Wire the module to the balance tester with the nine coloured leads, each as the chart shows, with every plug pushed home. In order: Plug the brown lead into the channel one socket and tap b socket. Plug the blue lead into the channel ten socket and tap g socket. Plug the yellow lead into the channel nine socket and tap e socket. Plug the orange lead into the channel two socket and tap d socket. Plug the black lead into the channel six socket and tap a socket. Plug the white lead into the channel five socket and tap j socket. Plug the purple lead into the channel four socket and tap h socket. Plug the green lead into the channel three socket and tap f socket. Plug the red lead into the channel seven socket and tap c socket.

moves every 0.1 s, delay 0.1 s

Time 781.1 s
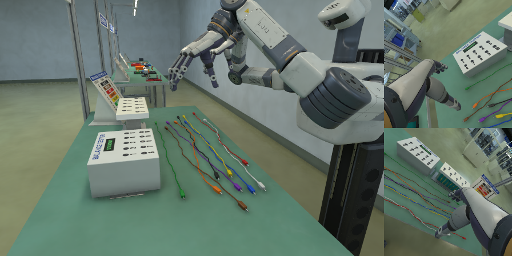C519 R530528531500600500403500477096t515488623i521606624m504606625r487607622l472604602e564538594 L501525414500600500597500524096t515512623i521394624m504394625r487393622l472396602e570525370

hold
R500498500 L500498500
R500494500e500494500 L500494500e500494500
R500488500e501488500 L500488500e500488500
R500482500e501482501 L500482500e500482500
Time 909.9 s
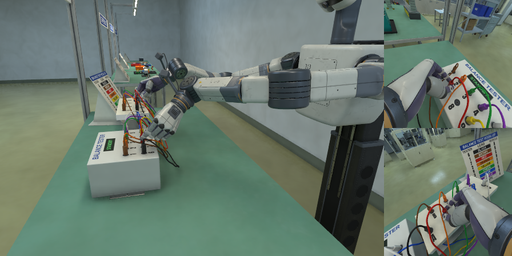C519 R439556511453568443425504566001t515535624i516557626m507545564r490542557l478541552e543548572 L461567429428570505503495600001t515466624i516443625m507455564r490458557l478458552e558525398

R500507500 L500506500
R500508499 L500507500
R500506500500500500500t501507498i502491497 Lt502491498i501507498
Rt501509498i502489497m500500499r500501499 Lt501490497i501509497
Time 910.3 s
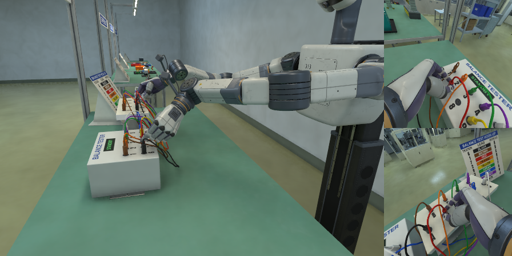C519 R440557511453568443425503566001t515535624i516557625m507545564r490542557l478541552e543549572 L462569429428569505503496600001t516465624i516443625m507455564r490458557l478458552e558526398

Rt501511497i502488496l500501499 L498503501t501488496i501511496m500500499r500499499
R499503499t501512496i502487495 Lt501487496i502513496l500500499
Rt501515495i502485494 Lt501486495i502514495
R499505499t503523492i504478490 L499505500t502478491i504522490
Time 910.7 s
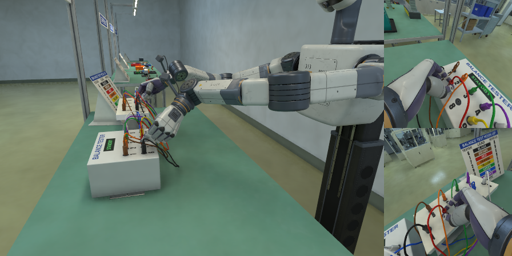C519 R440558511453567443425503566001t515534624i517556625m507545563r490543556l478542551e543549572 L461570429428569505503496600001t516465624i516443625m507455563r490457557l478458552e558527399

R499509500t503527489i504474487 L499509500t503474489i505526488
R499513500i505473487 L499512501t503473488i505526487
R498515500 L499514501
R498518499 L498516501
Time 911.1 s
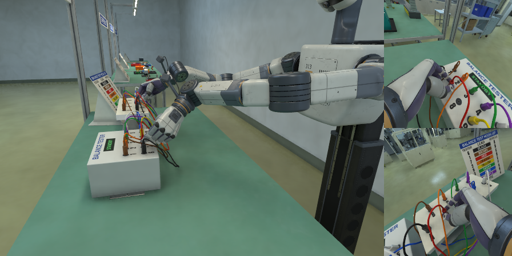C519 R440558511452567443425503566000t516535624i517556625m507545563r490543556l478542551e544550572 L462570429428569505503496600000t517464624i517444625m507455563r490457556l478459551e558528399

R497520499 L497518500e501514501
R497520498 L497516500i505527487e501514501
R497517498t501527488i504472486r500500499 L497517500500500498500
R497517498 L497517501
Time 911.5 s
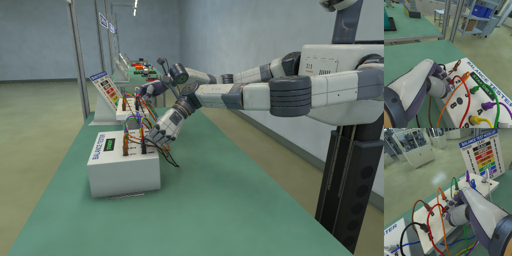C519 R440560511452566443425502566000t517536624i517556626m507545563r490543556l478542551e544551572 L462572429427568505503496600000t518464624i517444625m507455563r490457556l478459551e558531399

hold
hold
R497510499 L497509500
R497504499t501526489i504472486 L496503500t499474489i505527487
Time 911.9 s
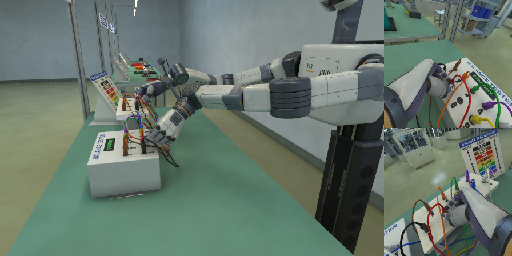C519 R440560511452566443425502566000t517536624i517556626m507545563r490543556l478542551e544551572 L462572429427568505503496600000t520464624i516443625m507455563r490457556l478459551e558531399

R497501498t500519493i502480491m500499502r500499502l500499501 L496501500t498481493i504519491m500500502r500501502l500501501
R498499499t499505498i500496497m500497504r500498507l501498505 L498499500t497496498i501504497m500501504r500501503l501502506
R502492503t499494500i496507499m499499507r500498506l501497506 L503491499t497506501i499493500m500501509r500502508l501502505
R506481507t499493501i491509500m499500507r500498508l501498507 L508481498t496508501i494492500m499499508r500502507
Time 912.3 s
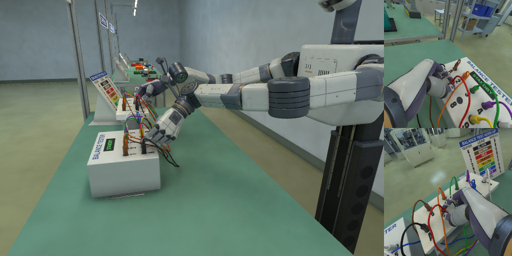C519 R440560511453568443425504566000t516536624i524556626m507544565r490542558l478541552e544550572 L462572429428570505503496600000t519464624i522443626m507456565r490458558l478460552e558531399

R513470513t500492501i495509500m499501509r500499505 L518470498t498508501i497492501m499500506l500500502e505482482
R520463518t500496501i497507500m500501505r500499503 L527463498t499504500i498496500m500500504r500501503l500500502e506479479
R528461522t500499500r500500501l500500501 L535461498t500501500i499499500m500500502r500500502e508479474
R534463524t500495500i500505500 L541463497t500504500i499496500m500500501l501500502e512480472
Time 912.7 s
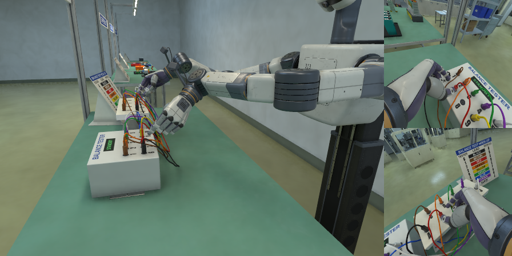C519 R445548517453568443425503566012t515528625i515567625m506544575r490540566l479539559e545546577 L470559428428569505503496600012t515472624i516434626m506456574r490460565l478461557e560525392

R540470526t500494500e523485535 L548470496t500506500i499494500e512484471
R543474527t500494500i500504500m500499500 L551474496t500505500i500495500l501500502e514487473
R543480526t500490500i500508500 L551481497t500510500i500490500l500500501e513490477
R539487523t500495500i500505500 L546487497t500504500i500496500
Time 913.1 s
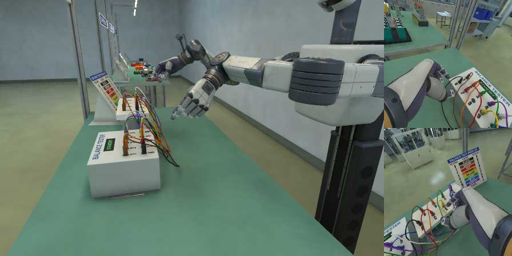C519 R462535528453567443425503566020t515522624i515571625m506544575r490540566l479539559e554540590 L489547427428569505503496600020t515477624i515429626m506456574r490460566l479461559e565518381

R531493518t500487500i500512500 L536493497t500513500i500487500
R522496513t500491500i500509500 L525496497
R511500506 L513499499
R504500503 L505500500
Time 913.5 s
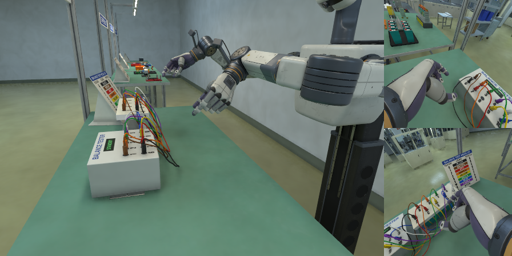C519 R473532534453568443425503566038t515510625i515583625m506543575r490540566l479539559e565535601 L503544426428569505503496600038t515489625i515416626m506456574r490460566l478461559e569516375

hold
hold
hold
hold
